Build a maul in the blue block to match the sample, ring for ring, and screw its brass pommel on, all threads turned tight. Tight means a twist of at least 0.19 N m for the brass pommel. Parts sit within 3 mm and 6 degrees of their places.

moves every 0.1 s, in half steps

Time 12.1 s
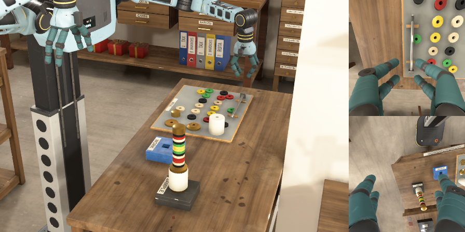C528 R430626577500600500552500585112t519434631i519566631m481566631r481434631e361605581 L573696713504600498406505534028t519522631i519478631m481478631r481522631e514638765

L496494528
hold
hold
hold
hold
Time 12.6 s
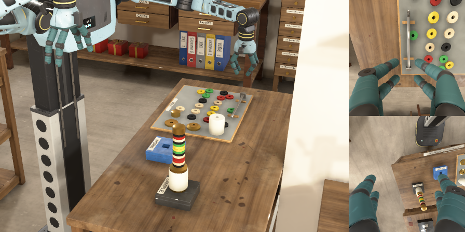C528 R430626576500600500552500585112t519434631i519566631m481566631r481434631e361605581 L573696716500600500406500535028t519522631i519478631m481478631r481522631e514637765

L496520502
L495546501500498500500
L492576502
L492594502
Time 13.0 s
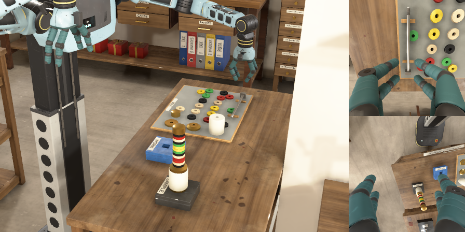C528 R430626576500600500552500585112t519434631i519566631m481566631r481434631e361605581 L572705716500600500406500534028t519522631i519478631m481478631r481522631e513640764

L492604502
L490604501
L490586501
L491564504498498499500
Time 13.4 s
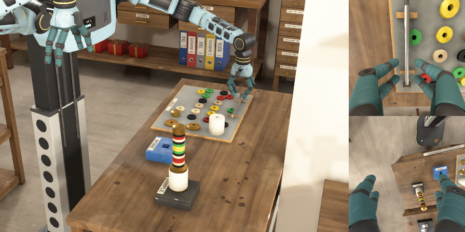C528 R430626576500600500552500585112t519434631i519566631m481566631r481434631e361605581 L571722716500600500406500534028t519522631i519478631m481478631r481522631e512646760

L494540503
L496522502
L497510501
hold
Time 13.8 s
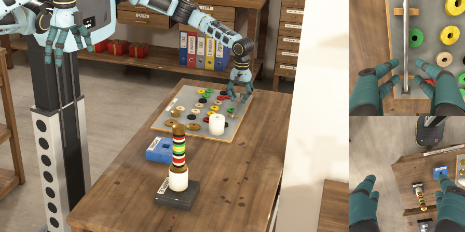C528 R430626576500600500552500585112t519434631i519566631m481566631r481434631e361605581 L570726716500600500406500533028t519522631i519478631m481478631r481522631e511648759

hold
hold
L500514500t500496500i500505500m500505500r500495500
L498526499
L499528497500502500500t500496500i500505500m500505500r500495500
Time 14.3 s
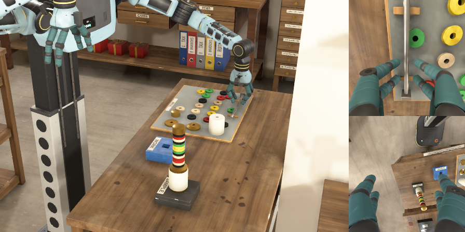C528 R430626576500600500552500585112t519434631i519566631m481566631r481434631e361605581 L571728716500600500406500533022t519519631i519481631m481481631r481519631e511649758

L498520499t500496500i500505500m500505500r500495500
L498510499t500496500i500505500m500505500r500495500
Lt500496500i500505500m500505500r500495500
Lt500496500i500505500m500505500r500495500
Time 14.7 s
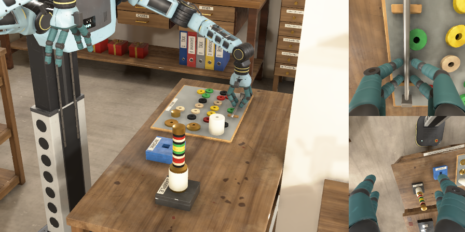C528 R430626576500600500552500585112t519434631i519566631m481566631r481434631e361605581 L571731715500600500406500534013t519515631i519486631m481486631r481514631e511651756

Lt500496500i500505500m500505500r500495500
Lt500496500i500503500m500505500r500498500
Lt500499500i500501499m500501499
Lt500496498i500508496m500508496r500492496
